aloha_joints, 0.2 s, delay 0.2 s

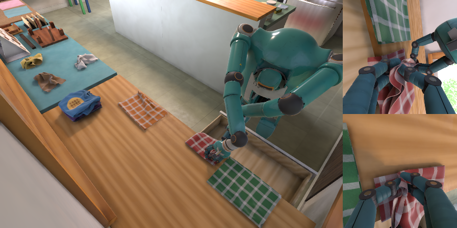R joints 89 -1 -97 26 -100 81 -35, 572 -42 813, 15 -41 -90, -13 -91 40, 0, tips 0 -2 141, 12 9 145, -12 9 145. L joints 93 6 -122 95 -156 90 127, 478 -19 818, 90 8 -43, 43 -27 86, 0, tips 0 3 142, 12 -6 145, -12 -4 145. Torso joints 489. Base. Camera 1119 162 1761, -51 -43 -74, -65 76 0
[1.625, 0.103, -2.138, 1.657, -2.719, 1.572, 2.209, 0.00, 0.000, 0.003, 0.142, 0.012, -0.006, 0.145, -0.012, -0.004, 0.145, 1.550, -0.016, -1.693, 0.456, -1.750, 1.421, -0.611, 0.00, 0.000, -0.002, 0.141, 0.012, 0.009, 0.145, -0.012, 0.009, 0.145, 0.489, 0.000, 0.000, 0.000]

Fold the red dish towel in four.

[1.625, 0.104, -2.137, 1.659, -2.719, 1.573, 2.210, 0.00, 0.000, -0.016, 0.129, 0.012, 0.011, 0.135, -0.012, 0.014, 0.135, 1.550, -0.020, -1.693, 0.450, -1.750, 1.421, -0.611, 0.12, 0.000, -0.018, 0.146, 0.012, 0.016, 0.146, -0.012, 0.015, 0.146, 0.489, 0.000, 0.000, 0.000]
